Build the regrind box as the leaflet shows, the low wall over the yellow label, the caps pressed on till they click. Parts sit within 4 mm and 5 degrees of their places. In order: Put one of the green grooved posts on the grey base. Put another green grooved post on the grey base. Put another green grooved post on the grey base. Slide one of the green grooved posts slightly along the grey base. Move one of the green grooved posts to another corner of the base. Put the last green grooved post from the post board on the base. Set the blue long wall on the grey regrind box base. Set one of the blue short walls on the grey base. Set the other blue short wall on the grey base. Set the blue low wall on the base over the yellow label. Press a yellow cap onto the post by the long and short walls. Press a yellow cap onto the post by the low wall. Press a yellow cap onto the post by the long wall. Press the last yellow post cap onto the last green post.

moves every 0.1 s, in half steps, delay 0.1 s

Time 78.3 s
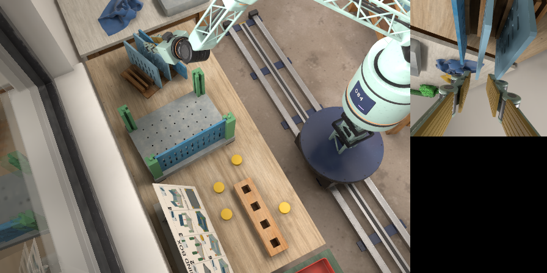C566 R432834509441558557430500428034e545686461

R485556515501500502500
R488548511
R488544511
R492524506
R499510503
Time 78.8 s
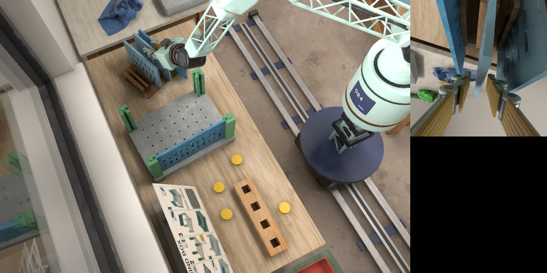C566 R428848512442557557430500429034e538698463

hold
hold
R500500500500500500466
hold
hold
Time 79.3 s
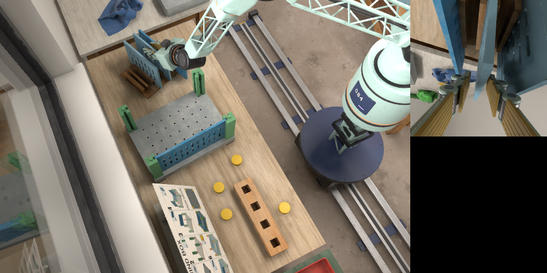C566 R428849513441557557430500428034e538699464

hold
hold
hold
hold
hold
R500470500
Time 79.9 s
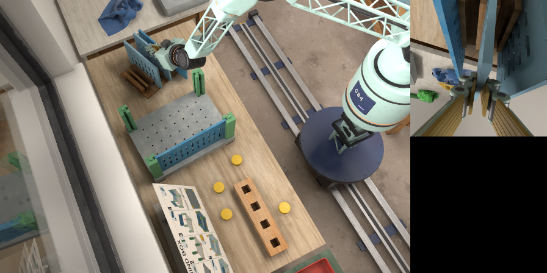C566 R428849513441557557430500428008e538700464

R502440499
R509422491
R519424481499502498500
R535430464500506500500
R552428444
